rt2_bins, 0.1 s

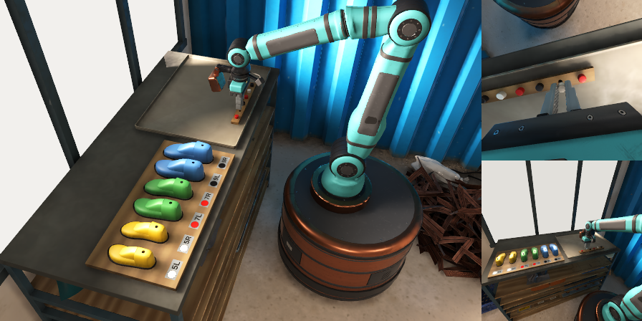R 506 58 49, 0 0 -100, -6 100 0, 14. Camera 61 1299 1025, 24 -68 -70, -94 -34 1

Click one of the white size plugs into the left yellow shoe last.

0 128 146 137 128 128 128 255
